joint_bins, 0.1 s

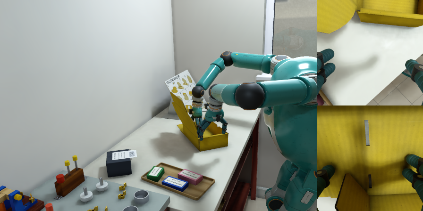R joints 98 57 -106 94 94 -52 -60, 510 -202 19, 9 6 -99, -43 90 1, 104, tips 0 -62 145, 12 61 146, -12 57 147. L joints 95 68 -82 123 89 -62 104, 408 115 134, 11 -26 -96, -88 -47 3, 105, tips 0 62 145, 12 -60 147, -12 -61 146. Torso joints 467. Base. Camera 393 1382 693, 20 -93 -30, -98 -18 -7

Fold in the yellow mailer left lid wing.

128 129 128 129 128 128 128 217 128 128 128 128 128 128 128 128 128 129 116 127 121 124 128 133 213 128 128 128 128 128 128 128 128 128 128 128 128 128
